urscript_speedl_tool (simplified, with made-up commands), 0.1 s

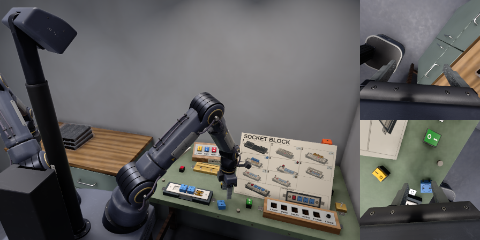R 193 807 909, 0 100 0, 15 0 -99, 52. L -756 697 1090, 0 100 0, -18 0 98, 110. Base. Camera 877, -1 43 90, 100 3 0

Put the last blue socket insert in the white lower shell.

right: speedl(in_tool([-0.070, 0.047, 0.000, 0.00, 0.01, 0.20]), a=5)
right: rq_move(135)
left: speedl(in_tool([0.000, 0.000, 0.000, 0.00, 0.00, 0.00]), a=5)
left: rq_move(0)
set_base([0.000, 0.000, 0.00])
